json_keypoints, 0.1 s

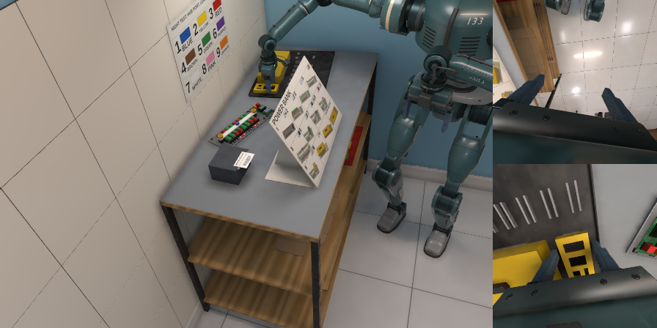R 278 -669 32, 0 -1 -100, 90 43 0, 64. L 411 67 223, 0 0 -100, 0 100 0, 110. Base. Camera 1459 401 1044, -49 -55 -68, -66 74 -13
{"right": {"points": [277.9, -667.6, 152.4, 240.0, -686.7, 32.5, 316.0, -650.7, 32.2]}, "left": {"points": [410.7, 67.1, 342.7, 410.6, 132.1, 222.7, 410.7, 2.1, 222.7]}, "base": [0.0, 0.0, 0.000]}

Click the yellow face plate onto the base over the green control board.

{"right": {"points": [277.8, -667.6, 148.6, 239.9, -686.8, 28.8, 315.9, -650.8, 28.5]}}
